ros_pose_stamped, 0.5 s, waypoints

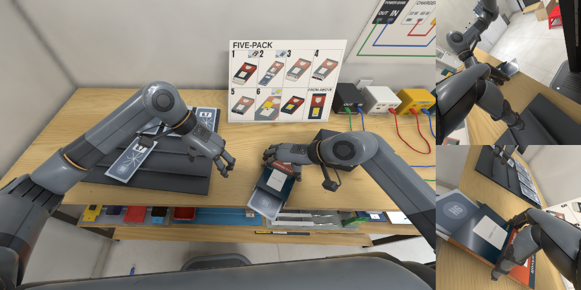R 393 -232 26, 6 -4 -100, 60 80 0, 96, tips 17 -14 121, 29 102 125, 6 100 125, -17 99 121. L 383 1 104, 5 -3 -100, 43 90 0, 93, tips 17 8 123, 29 -101 125, 6 -101 124, -13 -40 66. Base. Head -4 53. Camera 124 -5 533, 60 -4 -80, -7 -100 0
right_pose: {position: {x: 0.3929, y: -0.2321, z: 0.0259}, orientation: {x: 0.315, y: 0.948, z: -0.011, w: 0.035}}
right_gripper: {position: 0.0960}
right_thumb: {thumb_x: 0.0166, thumb_y: -0.0138, thumb_z: 0.1215}
right_index: {index_x: 0.0286, index_y: 0.1019, index_z: 0.1248}
right_middle: {middle_x: 0.0056, middle_y: 0.0997, middle_z: 0.1249}
right_ring: {ring_x: -0.0173, ring_y: 0.0989, ring_z: 0.1207}
left_pose: {position: {x: 0.3829, y: 0.0012, z: 0.1036}, orientation: {x: 0.221, y: 0.975, z: -0.008, w: 0.025}}
left_gripper: {position: 0.0925}
left_thumb: {thumb_x: 0.0169, thumb_y: 0.0078, thumb_z: 0.1234}
left_index: {index_x: 0.0286, index_y: -0.1012, index_z: 0.1251}
left_middle: {middle_x: 0.0056, middle_y: -0.1013, middle_z: 0.1243}
left_ring: {ring_x: -0.0131, ring_y: -0.0401, ring_z: 0.0657}
base: {forward: 0.0000, left: 0.0000, turn_left: 0.000}
head: {pan: -0.073, tilt: 0.921}

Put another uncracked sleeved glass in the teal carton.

right_pose: {position: {x: 0.3930, y: -0.2326, z: 0.0232}, orientation: {x: 0.315, y: 0.948, z: -0.013, w: 0.035}}
right_gripper: {position: 0.0834}
right_thumb: {thumb_x: 0.0178, thumb_y: 0.0001, thumb_z: 0.1255}
right_index: {index_x: 0.0297, index_y: 0.0973, index_z: 0.1254}
right_middle: {middle_x: 0.0046, middle_y: 0.0990, middle_z: 0.1252}
right_ring: {ring_x: -0.0193, ring_y: 0.0970, ring_z: 0.1208}
left_pose: {position: {x: 0.4867, y: 0.1411, z: 0.1219}, orientation: {x: 0.165, y: 0.986, z: -0.001, w: 0.022}}
left_thumb: {thumb_x: 0.0170, thumb_y: 0.0071, thumb_z: 0.1240}
left_index: {index_x: 0.0284, index_y: -0.1010, index_z: 0.1252}
left_middle: {middle_x: 0.0056, middle_y: -0.1015, middle_z: 0.1243}
left_ring: {ring_x: -0.0132, ring_y: -0.0402, ring_z: 0.0664}
